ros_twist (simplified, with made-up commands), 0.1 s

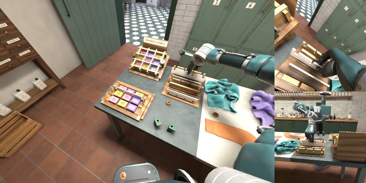R 636 -426 90, -1 0 -100, 84 -54 -1, 1, tips 15 38 124, 24 54 125, 6 54 125, -10 40 63, -20 36 58. Base. Camera 129 -13 554, 62 -6 -78, -10 -99 0

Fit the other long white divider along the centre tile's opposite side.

twist: {linear: {x: -0.056, y: 0.167, z: 0.106}, angular: {x: 0.00, y: 0.00, z: 0.00}}
gripper: {position: 0.000}
thumb: {thumb_x: 0.000, thumb_y: 0.000, thumb_z: 0.000}
index: {index_x: 0.000, index_y: 0.000, index_z: 0.000}
middle: {middle_x: 0.000, middle_y: 0.000, middle_z: 0.000}
ring: {ring_x: 0.000, ring_y: 0.000, ring_z: 0.000}
little: {little_x: 0.000, little_y: 0.000, little_z: 0.000}
cmd_vel: {linear: {x: 0.000, y: 0.000}, angular: {z: 0.00}}
